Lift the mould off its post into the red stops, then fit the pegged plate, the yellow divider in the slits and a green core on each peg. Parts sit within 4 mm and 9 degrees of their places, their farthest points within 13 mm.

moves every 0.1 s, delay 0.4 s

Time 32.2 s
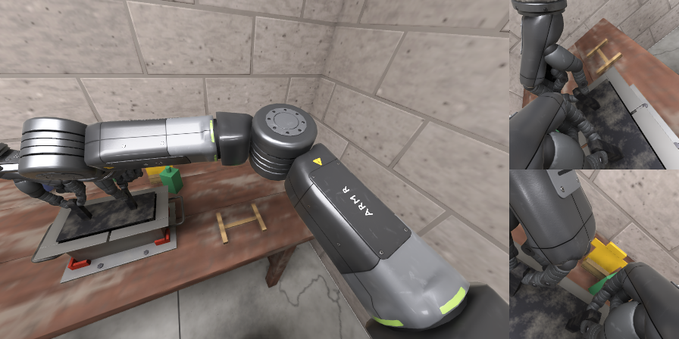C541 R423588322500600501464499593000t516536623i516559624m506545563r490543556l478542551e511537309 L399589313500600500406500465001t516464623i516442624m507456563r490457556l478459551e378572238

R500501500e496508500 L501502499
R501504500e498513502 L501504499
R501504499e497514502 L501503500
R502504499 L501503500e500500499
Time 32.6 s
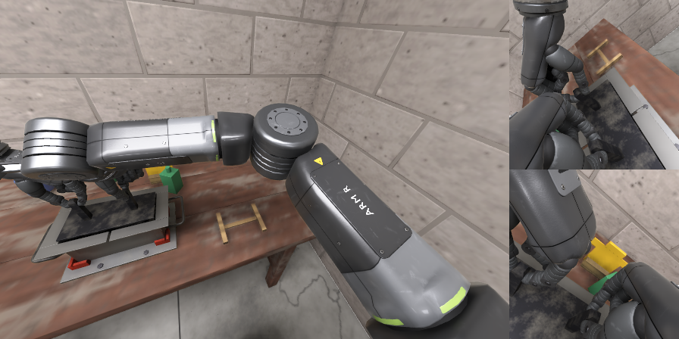C541 R423588322500600501464499593000t516536623i516559624m506545563r490543556l478542551e512537309 L399588313500600500406500465001t516464623i516442624m507456563r490457556l478459551e378572238

R502503499 L502503499e500500499
Le500499499
hold
R501497499
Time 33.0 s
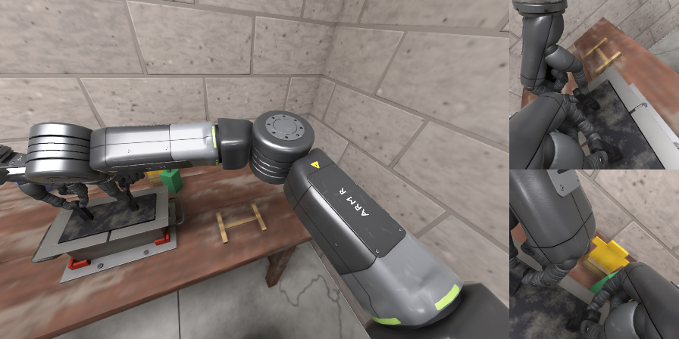C541 R423590322500600501464499593000t516536623i516559624m506545563r490543556l478542551e511541310 L399590313500600500407500465001t516464623i516442624m507456563r490457556l478459551e378573238

hold
hold
hold
hold
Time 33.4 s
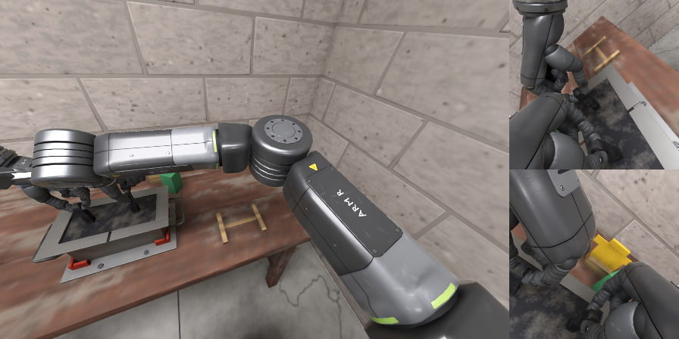C541 R423592322500600501464499593000t516536623i516559624m506545563r490543556l478542551e511542311 L399592313500600500406500465001t516464623i516442624m507456563r490457556l478459551e377573237

hold
R501497498
Lt505466482
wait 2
R501502499 L502503499
R501509499 L502509499
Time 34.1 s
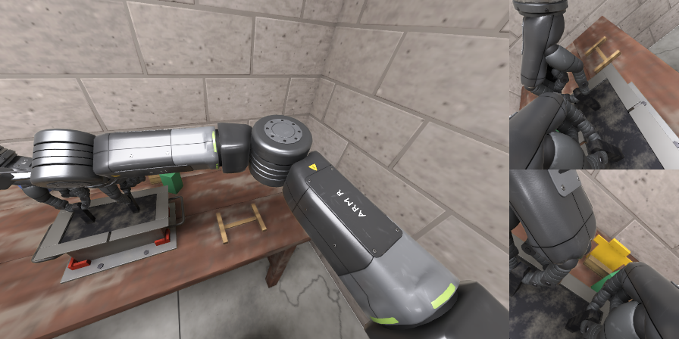C541 R423592322500600501464499593000t516536623i516559624m506545563r490543556l478542551e511542310 L399592313500600500407500465001t516464623i516442624m507456563r490457556l478459551e377573237

R501519499e496517501 L502519499
R501526499e498528503 L501525500
R501531499e498530502 L502531500
R502531500e498526501 L502531500
R501526499e499523500 L502526499
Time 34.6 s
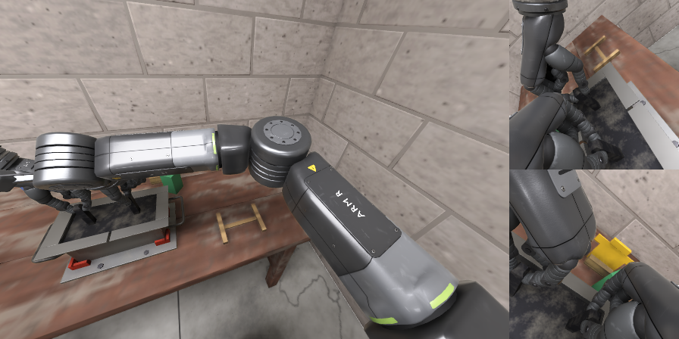C541 R423594322500600501464499593000t515536623i516559624m506545563r490543556l478542551e511543311 L399594313500600500407500465001t516464623i516442624m507456563r490457556l478459551e377574237

R501520499e498525499 L502521498
R501514499 L501514499
R501508499 L502508499
R502504498 L502503499
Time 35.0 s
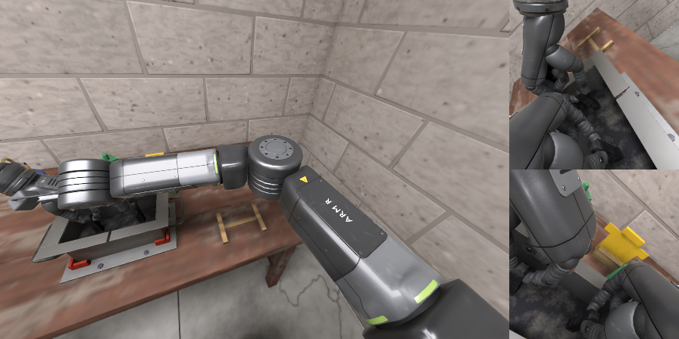C541 R423606322500600501464499593000t516536623i516559624m506545563r490543556l478542551e511553311 L399606313500600500406500465001t516464623i516442624m507456563r490457556l478459551e378579234

hold
R501497499 L501498499
hold
hold
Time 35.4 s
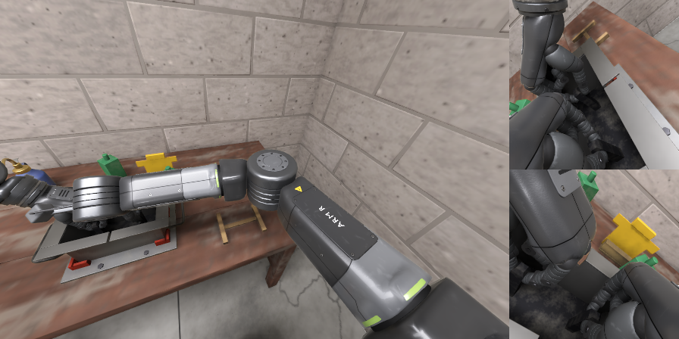C541 R423613322500600501464499593000t516536623i516559624m506545563r490543556l478542551e511560312 L399614313500600500406500465001t516464623i516442624m507456563r490457556l478459551e378582233

R501498499t503518493i503483493 L501499499t502482493i503517493
Rt501500500i500499500 L501498499t500501500i500501500
Rt500499500i500501500 Li500499500
Rt500499500i499501500 Lt500501500i500499500
Rt500499499i500501499 Lt500501500i500498500
R501497500t500498500i500502500 L501497500t500502500i500498500
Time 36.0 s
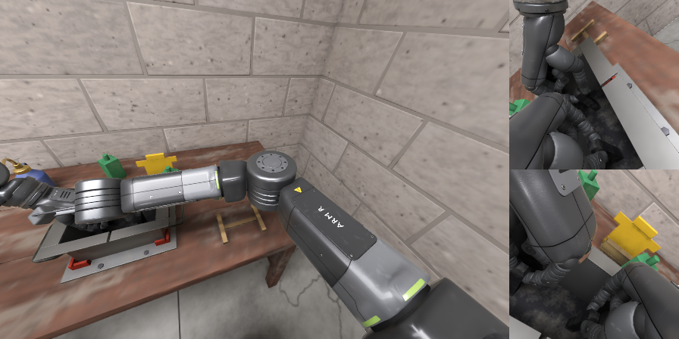C540 R423614322500600501464499593001t516536623i517559624m506545563r490543556l478542551e511560312 L399614313500600500406500465001t516465623i516441624m507456563r490457556l478459551e378582233

R501492500t500492500i500506500m500500503r500499502l501498502 L501492500t500507500i500493500m500500503r500502504l500501502
R501484500t500493501i499507501m500498507r500498506l500499502 L502484499t500507501m500501504r500501503l501503503
R502472499i499505501m500498508r500499505l500499504 L502472499i500496501m500502508r500502507l500502505
R502462499i499501501m500499507r500499503l500499503 L501462499i499499501m499501507
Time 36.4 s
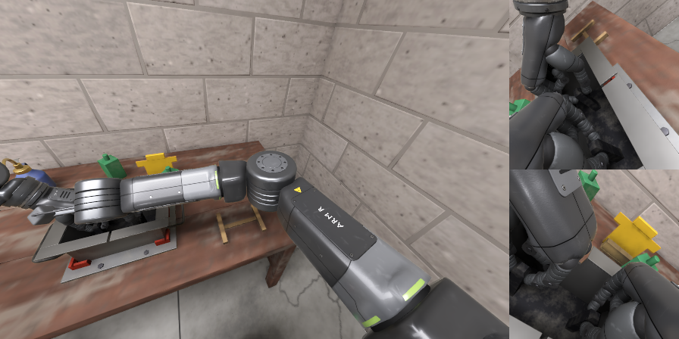C540 R423614322500600501464499593005t515533623i516562624m506545563r490543556l478542551e511560312 L399614313500600500406500465005t516467623i516439625m507456563r490457556l478459551e378582233

R502456499m500501505r500500502l501498504 L501456499m499500506r500500504l500500503
R501457499m500500502r500500502l501498503 L501457499m500500502r500500502
R501465500m500501502r500500502l501499504 L501465499m500500502r500500502l501500502
R501475499r500500502l500500502 L501475500m500499502
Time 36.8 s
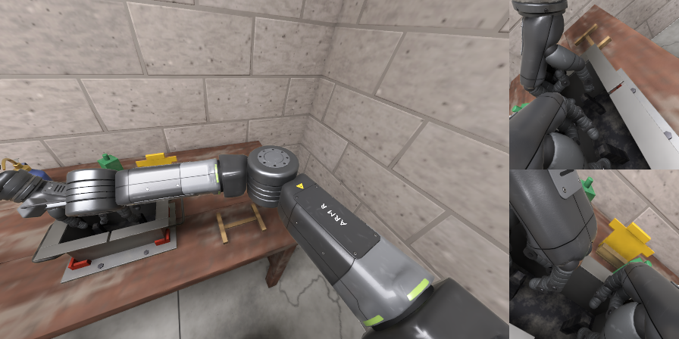C540 R423607322500600501464499593014t515526624i516568625m507543570r490541561l478541554e511558312 L399607313500600500406500465014t515474624i516432625m507457569r490459561l478461555e378581234

R501486500r500500502l500500502 L501487500r500500502l501500502
Rr500500502 Lr500501501l500500501
L501498499
Rr500499501
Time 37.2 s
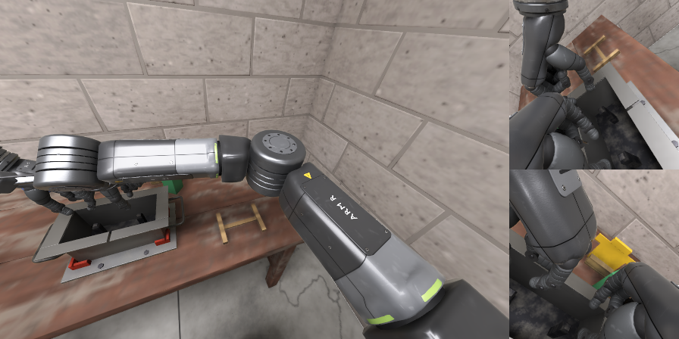C540 R422593322500600501464499593015t515526624i515568626m507543573r490541563l479539558e510549312 L399593313500600501406500465015t515474624i515432626m506457573r490459564l479461558e377574237

hold
R502499499 B502500500
B510500500
B521500500
B532499500
